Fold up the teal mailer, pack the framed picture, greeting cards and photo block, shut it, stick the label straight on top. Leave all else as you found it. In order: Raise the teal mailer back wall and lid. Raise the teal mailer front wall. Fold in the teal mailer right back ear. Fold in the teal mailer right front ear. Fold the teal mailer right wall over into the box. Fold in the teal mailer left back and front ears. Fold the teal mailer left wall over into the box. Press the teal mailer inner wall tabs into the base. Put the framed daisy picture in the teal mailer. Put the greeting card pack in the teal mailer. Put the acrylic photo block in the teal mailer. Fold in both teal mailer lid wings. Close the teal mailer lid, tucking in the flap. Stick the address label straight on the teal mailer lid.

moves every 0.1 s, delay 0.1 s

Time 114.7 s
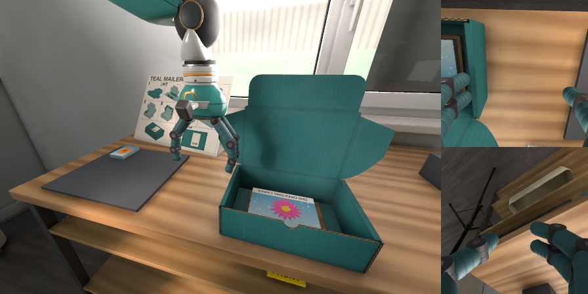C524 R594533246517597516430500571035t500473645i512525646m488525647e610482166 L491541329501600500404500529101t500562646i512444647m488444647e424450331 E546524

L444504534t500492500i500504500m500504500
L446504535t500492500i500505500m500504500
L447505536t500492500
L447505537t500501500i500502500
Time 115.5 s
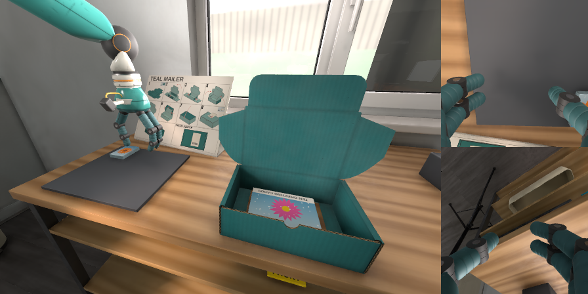C524 R594533246517597516430500571035t500473645i512525646m488525647e611482166 L446545358501600500404501528072t500547646i512459647m488459647e397448316 E546524

L449506541
L450506541500500500500
L453505539
L471503524e512505509
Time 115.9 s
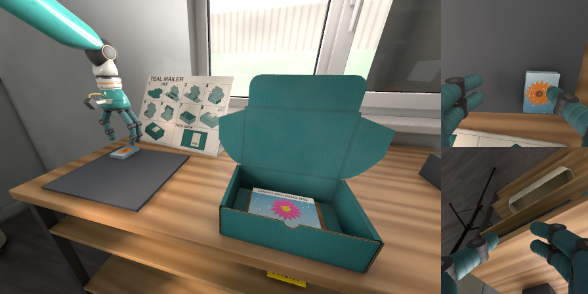C524 R594533246517597516430500571035t500473645i512525646m488525647e611482166 L421548377501600500404501528071t500545645i512457647m488457647e399451318 E546524

L489501509501500501500e506500504
hold
hold
hold
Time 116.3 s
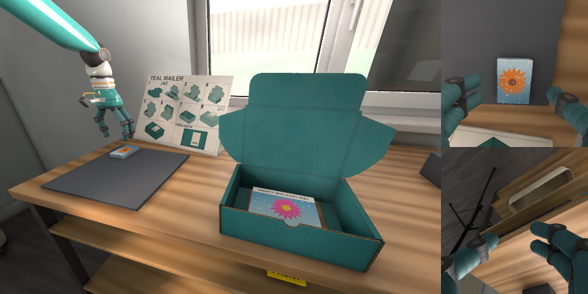C524 R594532246517597516430500571035t500473645i512525646m488525647e611481166 L414548383500600500404500528071t500545645i512457647m488457647e402451320 E546524

hold
L501511504
L502521507
L503526509
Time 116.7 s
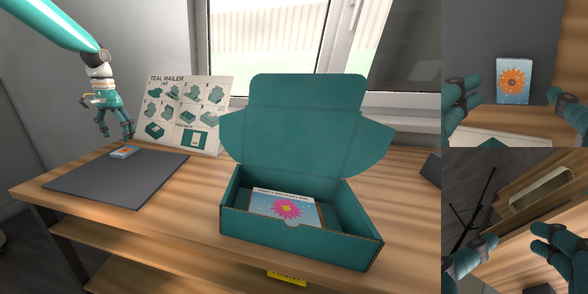C524 R594532246517597516430500571035t500473645i512525646m488525647e611481166 L414548384500600500404500528071t500545645i512457647m488457647e403452321 E546524

L503524509
L502520505
L501515502
L500512500
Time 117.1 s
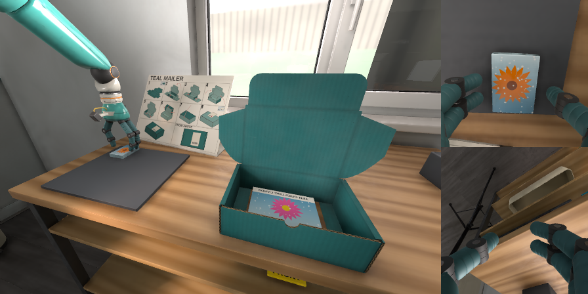C524 R594532246517597516430500571035t500473645i512525646m488525647e611481166 L415559387500600500404500528071t500545645i512457647m488457647e409458326 E546524

L500511500
L500507500
hold
Lm500499500
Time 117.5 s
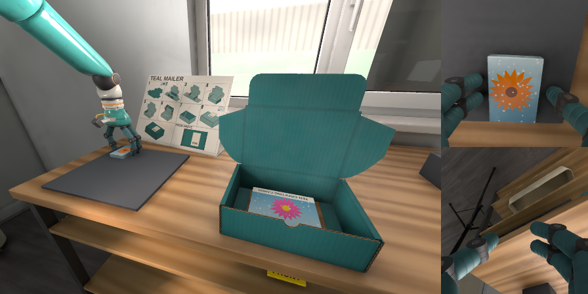C524 R594532246517597516430500571035t500473645i512525646m488525647e611481167 L415564387500600500404500528071t500545645i512457647m488457646e410461328 E546524

Li500499500
L500503500t500496500i500504500m500504500
Lt500488500i500512500m500512500
Lt500488500
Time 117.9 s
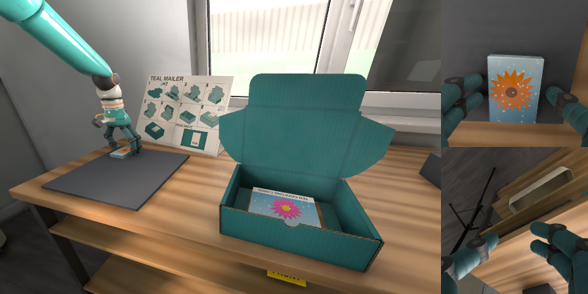C524 R594532246517597516430500571035t500473645i512525646m488525647e611481167 L415564387501600500404501528071t500544645i512457646m488457646e410461328 E546524

Lt500488500i500512500m500512500
Lt500488500i500512500m500512500
Lt500496500i500503500m500503500
Lt500486496i500510498m500510498
Lt500476492i500518496m500518496
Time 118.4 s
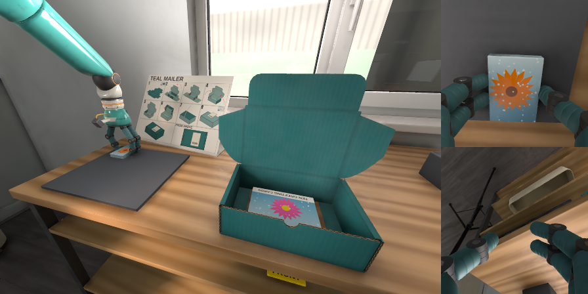C524 R594532246517597516430500571035t500473645i512525646m488525647e611481167 L415564388500600501404500528051t500533645i512465647m488465646e410461328 E546524

Lt500474491i500521495m500521495
Lt500474491i500522495m500522495
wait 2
L499497500
L499491500
L500482500
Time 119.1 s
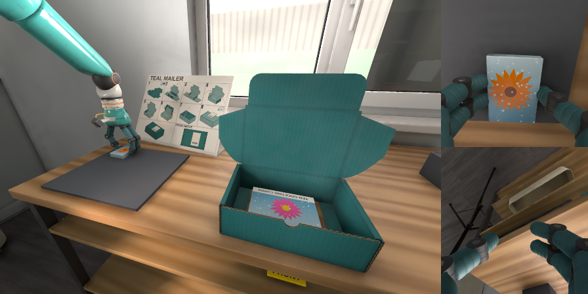C524 R594532246517597516430500571035t500473645i512525646m488525647e611481166 L415563387500600500404500528050t500532645i512465646m488465646e410461327 E546524

L503477497
L516479484
L530485470
L538489463
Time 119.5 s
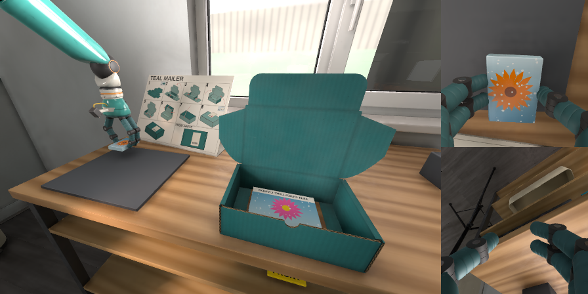C524 R594532246517597516430500571035t500473645i512525646m488525647e611481166 L419554383500600500404500528050t500532645i512465646m488465646e406455324 E546524

L540490462
L540490463
L540490463
L541490463
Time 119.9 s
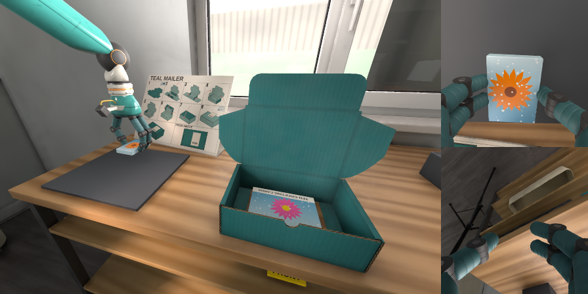C524 R594532246517597516430500571035t500473645i512525646m488525647e611481166 L436550367500600501404500528050t500532645i512465646m488465646e400450318 E546524

L542491464
L543492465
L543493466
L543493467500501500500e519498511
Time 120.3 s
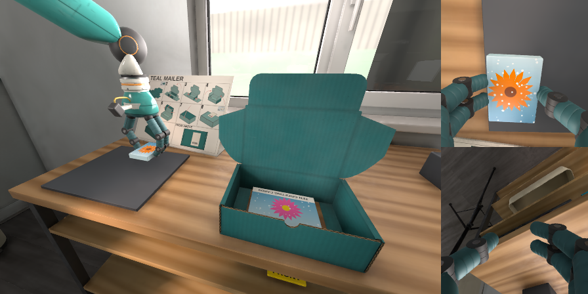C524 R594532246517597516430500571035t500473645i512525646m488525647e611481166 L453547353500600501404500528050t500532645i512465646m488465646e400449318 E546524

L544493468
L546493469
L545496470
L547495472
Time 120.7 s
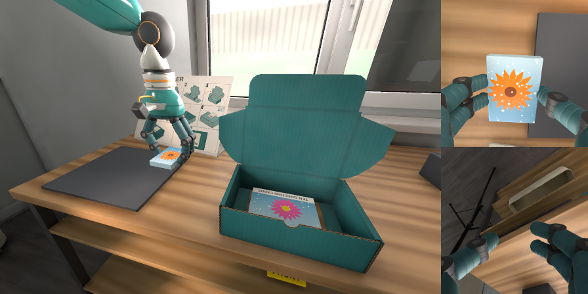C524 R594532246517597516430500571035t500473645i512525646m488525647e611481166 L474544338500600501404500529050t500532645i512465646m488465646e409448324 E546524

L548495473
L549496475500500500500e548498515
L549497476
L550497478
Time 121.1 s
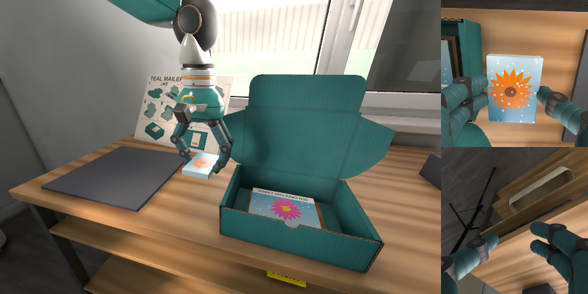C524 R594533246517597516430500571035t500473645i512525646m488525647e611482166 L495542326500600501404500529050t500532645i512465646m488465646e427449332 E546524

L550499479
L552498481
L553499483e555503499
L553500486e554503495
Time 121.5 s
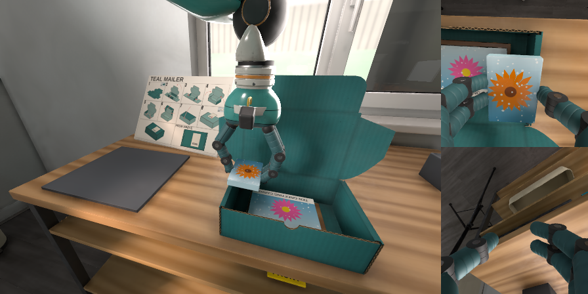C524 R594533246517597516430500571035t500473645i512525646m488525647e610482166 L517542318500600500404500529050t500532645i512465646m488465646e450451334 E546524

L551503488
L534511496
L513525503
L501532505
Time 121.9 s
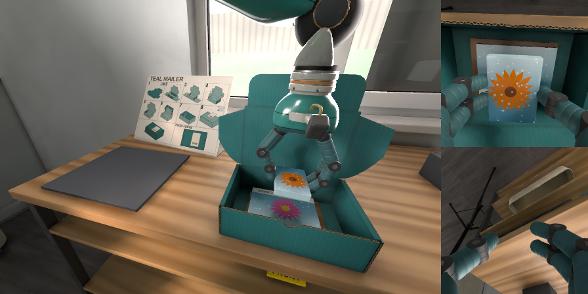C524 R594532246517597516430500571035t500473645i512525646m488525647e610481166 L534543314500600500404500529050t500532645i512465646m488465646e470453332 E546524

L499532503
L499525501
L500517500e505507499
L500508500
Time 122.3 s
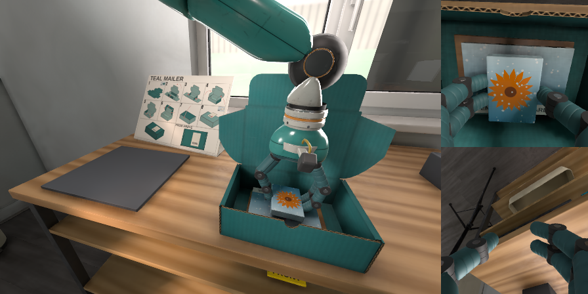C524 R594532246517597516430500571035t500473645i512525646m488525647e611481166 L535557316500600500404500529050t500532645i512465646m488465646e472461333 E546524

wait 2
L500500500
Lt500481495i500517497m500517497
Lt500493499i500506499m500506499
Lt500501500i500499500m500499500
Lt500502500i500498500m500498500
Lt500503500i500497500m500497500
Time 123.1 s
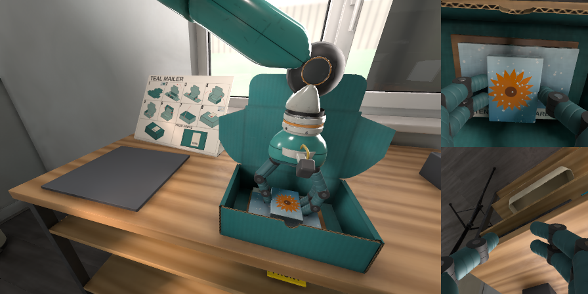C524 R594532246517597516430500571035t500473645i512525646m488525647e611481166 L535558316500600500404500529052t500534645i512465647m488465646e473462332 E546524

Lt500503500i500496500m500496500
Lt500508500i500494500m500494500
Lt500506500i500496500m500496500
Li500498500m500498500
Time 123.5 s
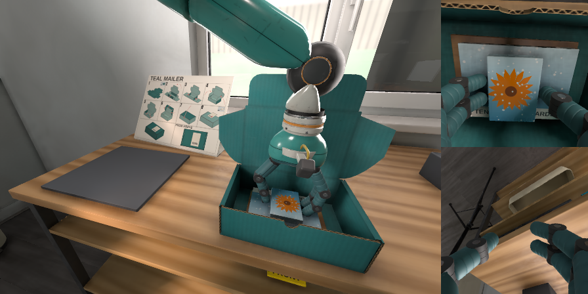C524 R594532246517597516430500571035t500473645i512525646m488525647e611481166 L535558316500600500404500529059t500537645i512461647m488461646e473462332 E546524

hold
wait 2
L500497500
L500483499
L499466498
